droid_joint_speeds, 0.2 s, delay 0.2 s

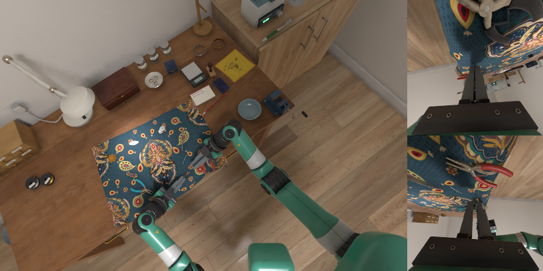R joints 9 61 55 -132 101 115, 555 -103 804, 22 71 -67, -95 30 0, 8. L joints -4 65 36 -131 86 91, 560 -20 775, 14 -76 -63, 97 -1 23, 1. Torso joints 95. Base. Camera 353 -63 1697, 28 -17 -95, -74 -66 -10

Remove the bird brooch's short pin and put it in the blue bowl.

[0.00, 0.01, -0.02, 0.00, -0.01, 0.00, 0.89, 0.00, 0.02, -0.08, 0.01, -0.04, -0.06, 1.00, 0.000, 0.000, 0.000, 0.00]
